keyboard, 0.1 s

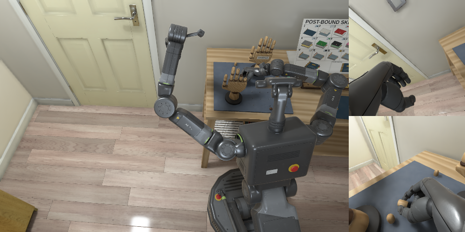R 349 1108 987, -56 77 -31, -44 4 90, 0, tips 22 36 124, 21 64 127, 6 34 79, -8 29 77, -19 31 78. L -14 816 924, 0 100 0, 16 0 -99, 29, tips 15 -25 124, 21 -69 125, 4 -69 125, -12 -70 122, -28 -72 109. Base. Camera 1917, -3 83 56, 100 4 0

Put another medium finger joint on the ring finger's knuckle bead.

R> d2 r5 i1 q1 l2
